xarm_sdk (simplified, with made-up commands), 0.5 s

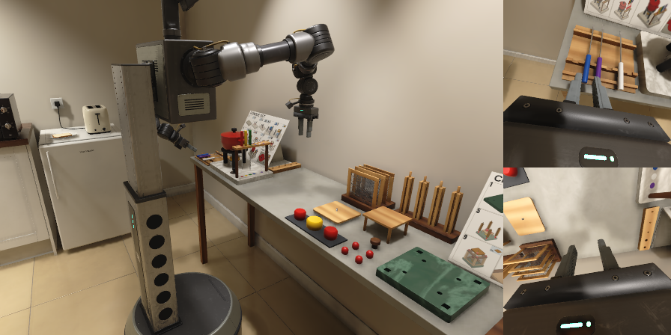R 564 -183 271, 0 -1 -100, -3 100 -1, 40. L 314 514 71, 78 -2 -62, -3 -100 0, 21. Base. Camera -373 -1180 587, 52 79 -33, 84 -55 0
right.set_servo_cartesian([564.4, -183.0, 271.3, -179.6, 0.1, -178.4])
right.set_gripper_position(308)
left.set_servo_cartesian([313.9, 513.6, 70.8, 179.7, -51.3, -1.3])
left.set_gripper_position(160)
base.move(0.0, 0.0, 0.0)

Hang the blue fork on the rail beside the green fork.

right.set_servo_cartesian([563.5, -183.9, 271.6, -179.6, 0.2, -178.4])
left.set_servo_cartesian([330.3, 511.8, 58.9, 180.0, -52.3, -1.4])
base.move(0.1, 0.0, 0.0)
